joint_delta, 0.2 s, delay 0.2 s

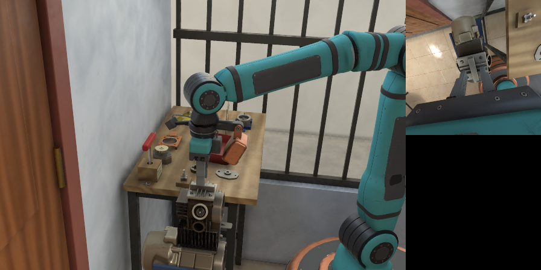R joints -16 -4 107 0 77 -155, 585 153 136, 0 0 -100, -16 -99 0, 30. Base. Camera 590 1138 712, 0 -91 -42, -100 -1 3

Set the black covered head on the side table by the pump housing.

R500502518500480500500 B500500500
